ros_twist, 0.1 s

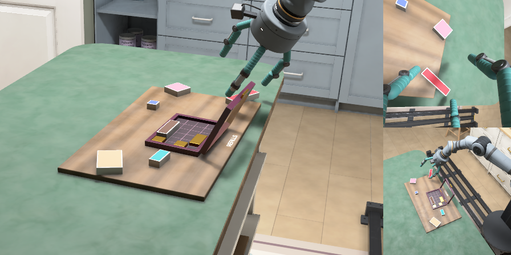R 532 -544 62, 47 -33 -82, 68 -45 58, 116. Camera 342 705 494, 21 -89 -41, -97 -25 4

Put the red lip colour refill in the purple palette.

twist: {linear: {x: 0.002, y: -0.004, z: -0.030}, angular: {x: 0.00, y: 0.00, z: 0.00}}
gripper: {position: 0.116}
